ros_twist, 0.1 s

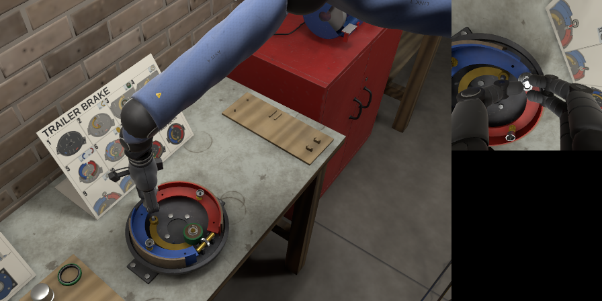R 960 -27 83, 4 -4 -100, 59 -80 6, 5, tips 0 -17 159, 15 12 161, -15 10 161. Base. Camera 519 645 1140, 21 -63 -74, -95 -30 -1

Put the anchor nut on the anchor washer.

twist: {linear: {x: -0.004, y: -0.002, z: -0.011}, angular: {x: 0.00, y: 0.00, z: 0.00}}
gripper: {position: 0.000}
thumb: {thumb_x: 0.000, thumb_y: 0.000, thumb_z: 0.000}
index: {index_x: 0.000, index_y: 0.000, index_z: 0.000}
middle: {middle_x: 0.000, middle_y: 0.000, middle_z: 0.000}
cmd_vel: {linear: {x: 0.000, y: 0.000}, angular: {z: 0.00}}
